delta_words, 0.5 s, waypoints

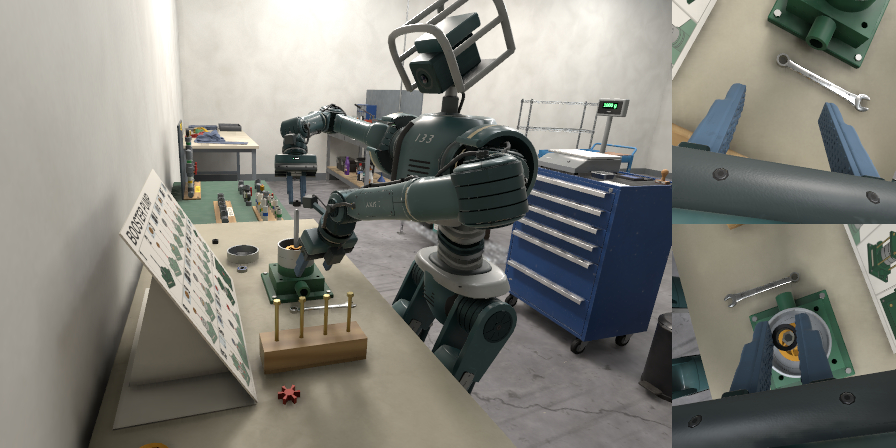R -92 270 1092, 10 81 -58, -98 0 -18, 20. L -35 368 872, -31 81 49, 84 0 54, 62. Base. Camera 523, 1 29 96, 100 -4 0

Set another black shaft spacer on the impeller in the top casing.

R down 65 tipaway 0 close 20 L right 0 B500500500
